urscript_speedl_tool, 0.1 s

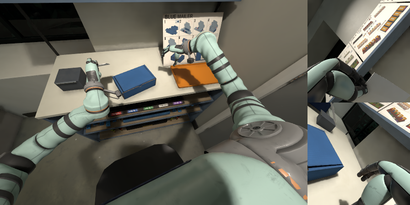R 108 383 508, -21 97 14, -82 -26 52, 70, tips 12 -2 104, 18 81 106, 3 80 106. L -236 324 369, -29 43 86, 15 90 -40, 0, tips 13 -35 104, 18 -43 104, 4 -44 105. Base. Camera 525, 5 86 50, 100 -6 0

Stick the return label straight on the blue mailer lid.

speedl(in_tool([0.000, -0.012, 0.043, 0.00, 0.00, 0.00]), a=5) # right
rq_move(36) # right
set_thumb([0.000, 0.000, 0.000]) # right
set_index([0.000, 0.000, 0.000]) # right
set_middle([0.000, 0.000, 0.000]) # right
speedl(in_tool([-0.013, 0.033, 0.014, 0.00, 0.00, 0.00]), a=5) # left
rq_move(254) # left
set_thumb([0.000, 0.000, 0.000]) # left
set_index([0.000, 0.000, 0.000]) # left
set_middle([0.000, 0.000, 0.000]) # left
set_base([0.000, 0.000, 0.00])
